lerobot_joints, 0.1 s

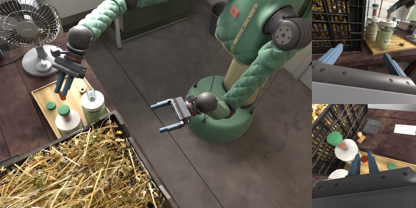R joints 80 15 -65 72 -120 59 16, 1054 100 991, 61 47 -64, 61 -79 0, 20. L joints 14 -3 14 132 21 -66 153, 747 301 896, 98 -14 -13, -16 -98 -14, 110. Torso joints 510. Base. Camera 1039 751 1771, -30 -48 -82, -89 44 6
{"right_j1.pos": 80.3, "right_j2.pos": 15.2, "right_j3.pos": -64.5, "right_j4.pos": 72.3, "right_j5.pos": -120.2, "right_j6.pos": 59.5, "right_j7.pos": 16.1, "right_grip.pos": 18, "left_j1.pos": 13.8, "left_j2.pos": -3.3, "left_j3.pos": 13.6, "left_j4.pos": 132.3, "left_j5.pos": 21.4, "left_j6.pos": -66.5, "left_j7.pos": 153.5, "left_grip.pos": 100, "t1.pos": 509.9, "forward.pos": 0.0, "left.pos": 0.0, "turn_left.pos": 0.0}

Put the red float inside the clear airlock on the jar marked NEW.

{"right_j1.pos": 82.1, "right_j2.pos": 16.6, "right_j3.pos": -64.5, "right_j4.pos": 78.3, "right_j5.pos": -122.9, "right_j6.pos": 64.2, "right_j7.pos": 23.8, "right_grip.pos": 11, "left_j1.pos": 13.8, "left_j2.pos": -3.3, "left_j3.pos": 13.6, "left_j4.pos": 132.3, "left_j5.pos": 21.4, "left_j6.pos": -66.5, "left_j7.pos": 153.5, "left_grip.pos": 100, "t1.pos": 509.9, "forward.pos": 0.0, "left.pos": 0.0, "turn_left.pos": 0.0}
